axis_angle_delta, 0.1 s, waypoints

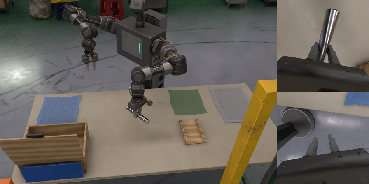R 436 -121 156, 0 0 -100, 94 -34 0, 33. L 513 424 116, -1 0 -100, 100 -1 -1, 29. Base. Camera 1382 1238 1259, -57 -53 -63, -69 72 1

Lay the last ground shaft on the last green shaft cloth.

right position: -0.1 0.0 0.1; rotation: 0.14 -0.34 0.93 0.6
left position: -0.1 0.1 0.3; rotation: -0.04 -0.43 -0.90 0.5; gripper: 0.0
base: -1.3 -0.1 8.4
